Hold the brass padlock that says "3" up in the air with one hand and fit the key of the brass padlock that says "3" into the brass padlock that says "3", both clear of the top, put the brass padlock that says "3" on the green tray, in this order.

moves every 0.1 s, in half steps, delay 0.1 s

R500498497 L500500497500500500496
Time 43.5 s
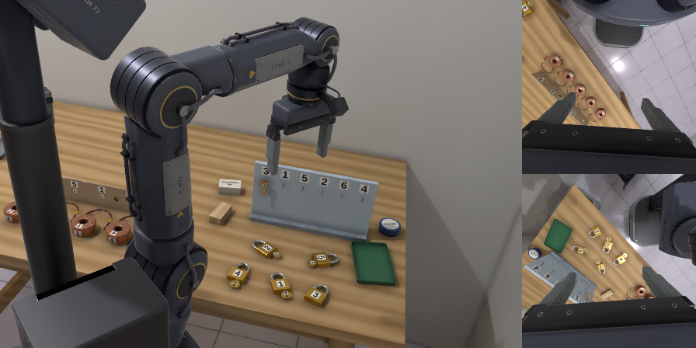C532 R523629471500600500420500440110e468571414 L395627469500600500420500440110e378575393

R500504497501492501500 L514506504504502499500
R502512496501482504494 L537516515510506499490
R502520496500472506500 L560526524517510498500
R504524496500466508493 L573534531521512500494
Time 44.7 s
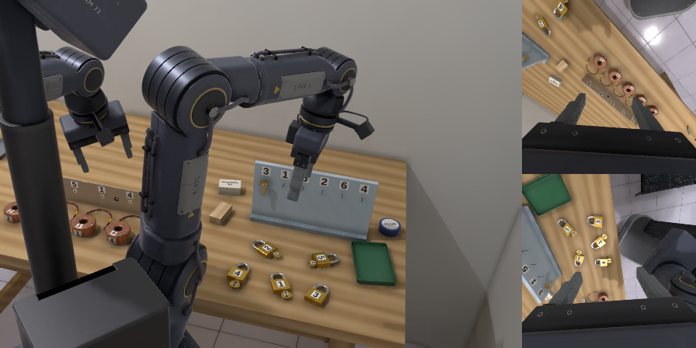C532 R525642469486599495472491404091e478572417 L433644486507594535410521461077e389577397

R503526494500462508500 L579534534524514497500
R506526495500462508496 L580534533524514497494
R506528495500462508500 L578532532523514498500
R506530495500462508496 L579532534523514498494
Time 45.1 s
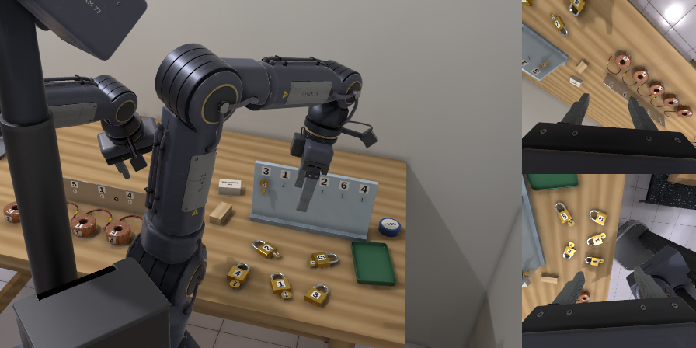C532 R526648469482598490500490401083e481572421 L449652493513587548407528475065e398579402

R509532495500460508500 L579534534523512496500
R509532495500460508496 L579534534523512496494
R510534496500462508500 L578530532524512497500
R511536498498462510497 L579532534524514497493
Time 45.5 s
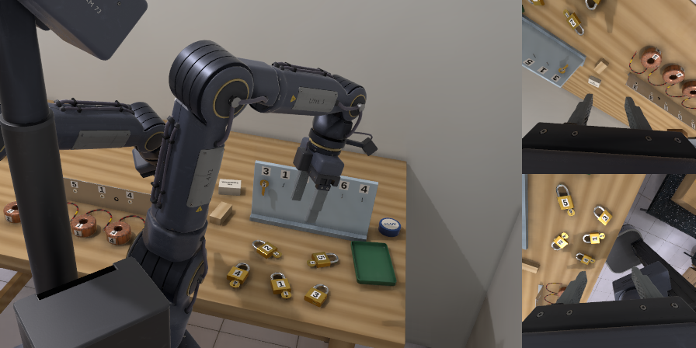C532 R528655468479597484529490405075e485572427 L466659500519578560406533488053e409584406

R511530498500470508500 L564526526520512498500
R507520496501480504500 L540516518513508499500
R503512497501488501500 L524506508507504499500
R501510499501490501500 L518506505507502499500
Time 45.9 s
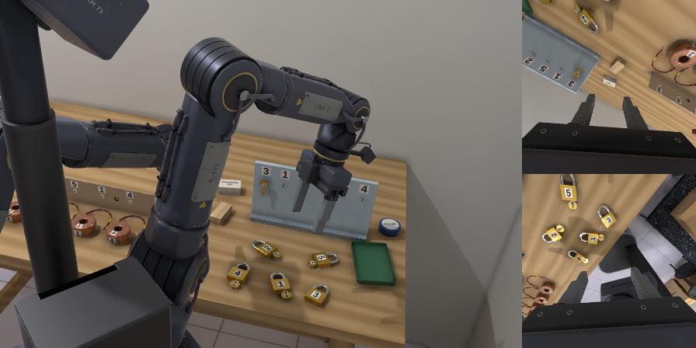C532 R530661468478595480547492412072e487573433 L478664505524570567406534498046e420590408

R504510499500492503500 L517506507507502499500
R504510499500492503500 L517506507506502500500
R504508499500490500500e511504503 L518506508504504499500
R503508497500490500500e519504491 L519506507504504499500
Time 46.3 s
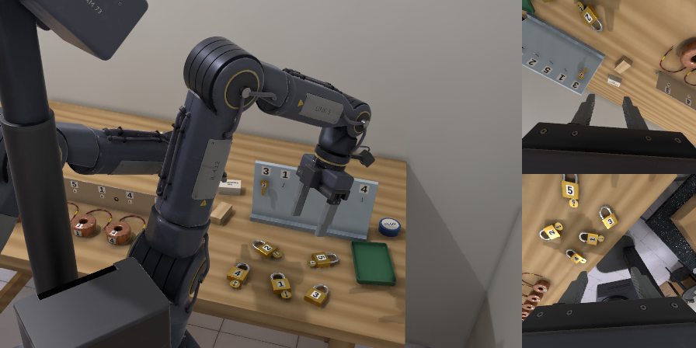C532 R531663468478595478553493415072e488574436 L482665506526568569406535501046e424592408

R503510497500490503496e526506487 L518506505507504499489
R506512500500490503500e530508489 L521508505507504499500
R507516502500490503500e533510489 L521510508507502499500
R506518500500488503500e533510492 L522510510507502499500
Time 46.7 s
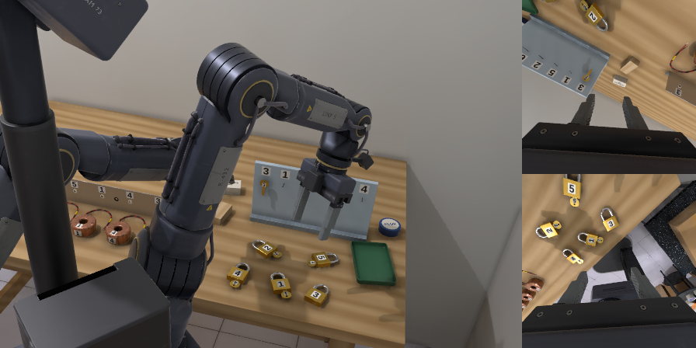C532 R533666468478595477559494420070e493575434 L486667508528564571407535505046e427595409

R507518499500488503500e530510494 L524508508507504499500
R507516499501488501500e530510494 L522508510506504500500
R507518499501488501494e533512492 L522508510507504499500
R513530499500482503500e559528479 L533514516510506499500
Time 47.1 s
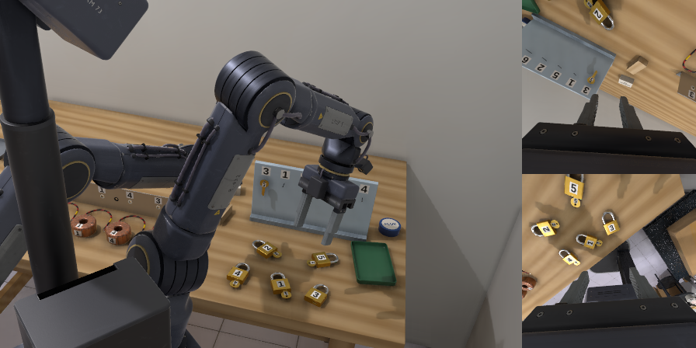C532 R534670468478594475566495425062e500577432 L491669510530561573407535509035e432598410

R521548503500476506500e595552465 L545522524511508498500
R529566506500472508496e620576462 L555528531513508499500
R534584507498470507500e629598467 L555528537514508498500
R531594507500470506500e622612474 L550530541511506498500
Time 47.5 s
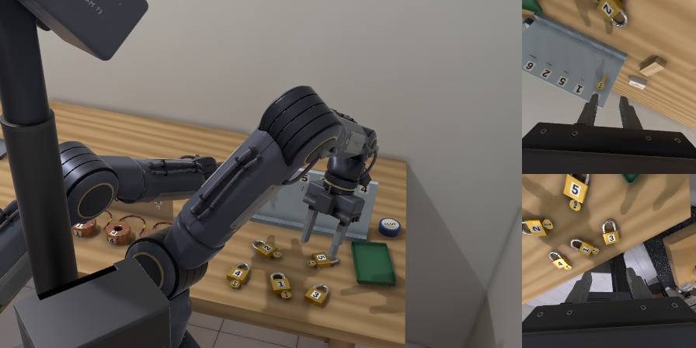C532 R540681469478593471578498437058e517586426 L501674516534555576408535517035e439607412

R518590505501480504500e596606478 L535526541507504499500
R507574502501490501500e562580488 L521522538
R499556499 L511516530
R499536499 L507510520
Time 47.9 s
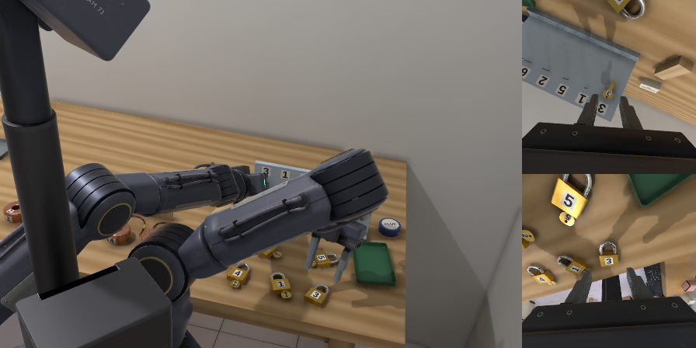C532 R543699470480593468585501448058e537607421 L508680524537552578408534520035e443620419

R499518499 L501504510
hold
hold
hold
hold
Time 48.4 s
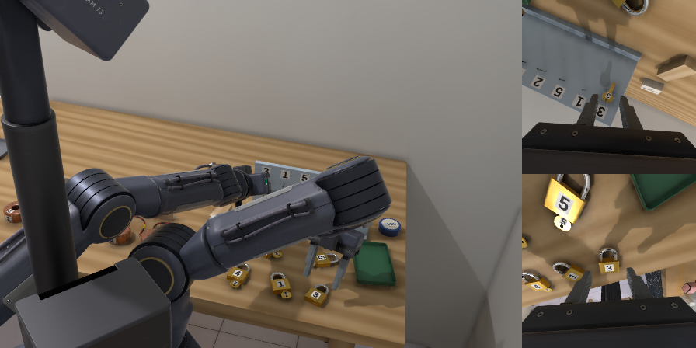C532 R543703470480593468585500448058e539610421 L509681526537551578408535520035e442624422

hold
L497498497
R499496499
L497496497
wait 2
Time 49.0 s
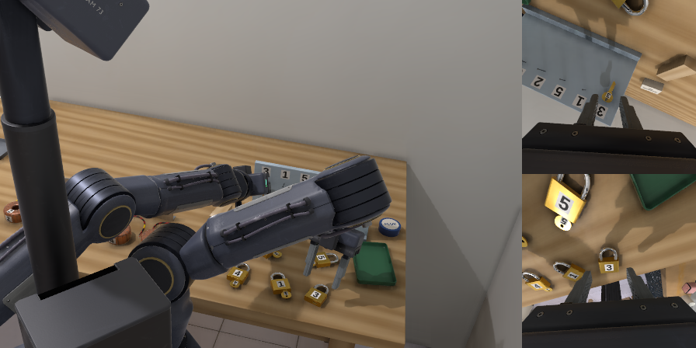C532 R543702470480593468585500448058e539610421 L509681526537551578408535520035e442624422

hold
hold
Le491502511
Le484502518
Le479502519
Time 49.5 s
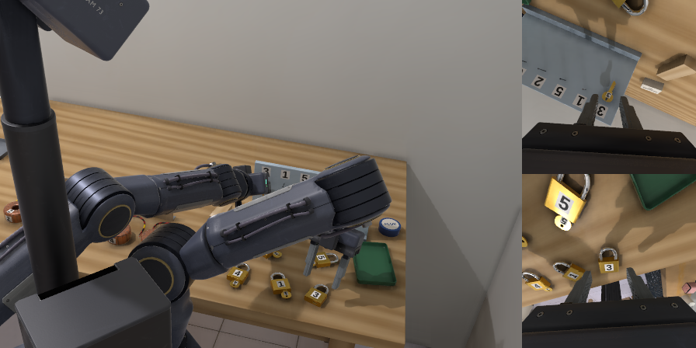C532 R543702470480593468585500448058e539610421 L509681526537551578408534521035e441623422

Le479504519
Le479504522
Le478506523
R496506496 L501504504e482520525
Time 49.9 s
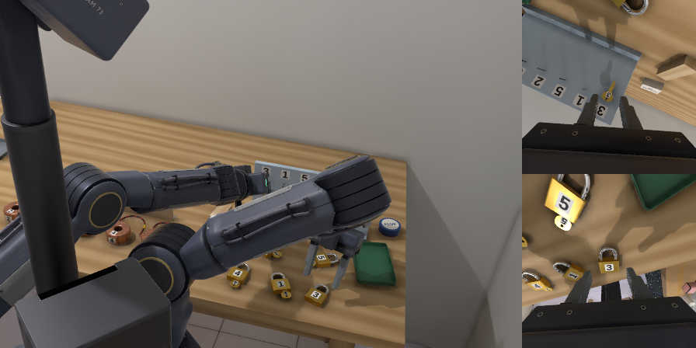C532 R543702470480593468585500448058e539610421 L509681526537551578408534520035e437623426

R492522491 L509510513500500497500e495540524
R491532487500502497500 L513512521
R492532488 L512512522500500497500
R492528488 L509510522
